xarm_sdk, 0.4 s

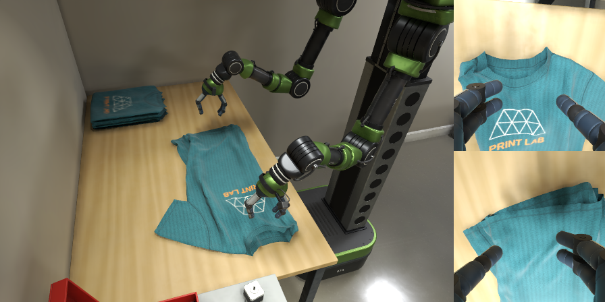R 606 -193 958, 10 0 -100, -99 14 -10, 62, tips 0 -40 145, 12 39 147, -12 39 146. L 585 393 957, 10 -1 -100, 99 -5 10, 62, tips 0 40 145, 12 -39 147, -12 -39 147. Base. Camera 875 956 1716, -22 -74 -64, -96 28 1
right.set_servo_cartesian([605.8, -192.8, 958.2, -174.4, 1.0, -97.7])
right.set_gripper_position(421)
right.move_thumb(0.0, -40.4, 145.4)
right.move_index(11.5, 39.0, 146.7)
right.move_middle(-11.5, 39.4, 146.4)
left.set_servo_cartesian([585.2, 393.0, 957.3, 174.4, 0.3, 86.8])
left.set_gripper_position(420)
left.move_thumb(0.0, 40.3, 145.3)
left.move_index(11.5, -39.3, 146.8)
left.move_middle(-11.5, -38.9, 146.7)
base.move(0.0, 0.0, 0.0)

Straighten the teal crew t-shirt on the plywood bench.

right.set_servo_cartesian([675.7, -190.7, 961.9, -178.2, 0.5, -98.3])
right.move_thumb(0.0, -41.1, 144.7)
right.move_index(11.5, 38.9, 146.8)
right.move_middle(-11.5, 39.6, 146.4)
left.set_servo_cartesian([644.4, 395.9, 960.6, 178.4, 0.2, 87.0])
left.move_thumb(0.0, 40.0, 145.1)
left.move_index(11.5, -40.1, 146.7)
left.move_middle(-11.5, -38.8, 146.7)
base.move(-0.2, 0.0, 0.0)
